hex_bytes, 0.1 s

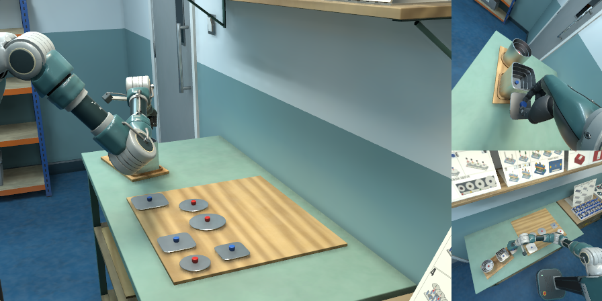R -289 532 1740, 5 100 0, -10 1 99, 4, tips 15 32 124, 16 58 125, 7 45 63, -10 43 56, -22 42 51. Base. Camera 1510, -1 32 95, 100 2 0

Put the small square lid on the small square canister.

82F9157DB8017FB7E9FE9800800800800800800800800800800800800800800800800800800
